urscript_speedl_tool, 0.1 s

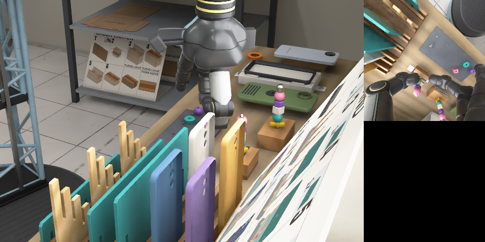R 49 435 843, -1 100 0, -17 0 98, 19, tips 0 -23 158, 30 119 162, 0 20 160, -30 117 164. Camera 531, 0 47 89, 100 0 0

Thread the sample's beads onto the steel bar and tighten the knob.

speedl(in_tool([0.135, 0.060, 0.095, 0.01, -0.04, -0.62]), a=5)
rq_move(221)
set_thumb([0.000, 0.000, 0.000])
set_index([0.000, 0.000, 0.000])
set_middle([0.000, 0.000, 0.000])
set_ring([0.000, 0.019, -0.017])
